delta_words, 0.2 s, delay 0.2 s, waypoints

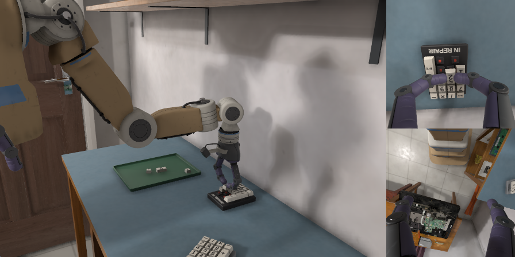R -292 178 354, 0 100 0, 72 0 69, 126, tips 0 -74 146, 0 74 147. L 101 471 882, 0 100 0, -47 0 88, 9, tips 0 13 130, 0 -13 130. Base. Camera 514, 0 31 95, 100 0 0

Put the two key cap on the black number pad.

R right 1 away 1 L down 12 tipaway 0 close 9t500493496i500510495 B500500499
